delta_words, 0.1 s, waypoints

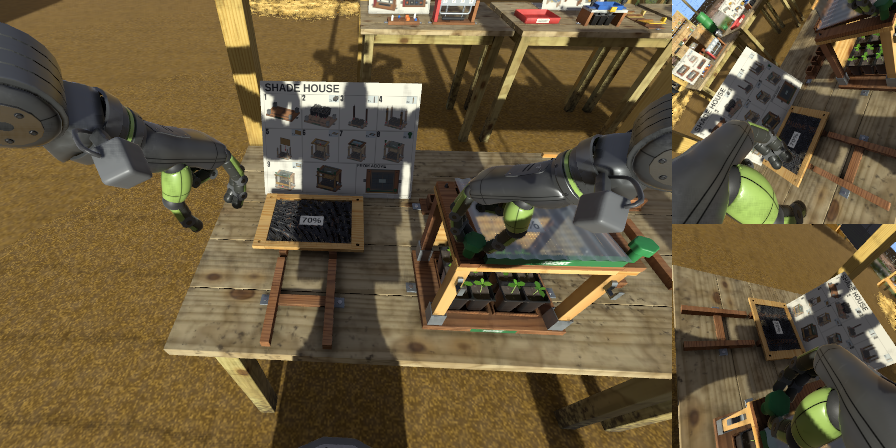R 198 335 275, 0 100 -3, -70 2 72, 20, tips 13 29 124, 24 65 125, 6 62 124, -10 42 56, -22 42 51. L -162 290 289, -3 100 2, -62 -1 -79, 44, tips 16 -17 124, 24 -76 125, 6 -76 125, -10 -40 66, -21 -39 60. Base. Head 2 48. Camera 608, 0 74 67, 100 0 0

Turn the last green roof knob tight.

R left 1 near 1 cw 31 tipright 1 close 15t505517495i499493498m500497498r500501500l501499501 L left 1 tipaway 0 open 1t500500500i500500500m500500500r500500500l500500500 B500500500 E497499
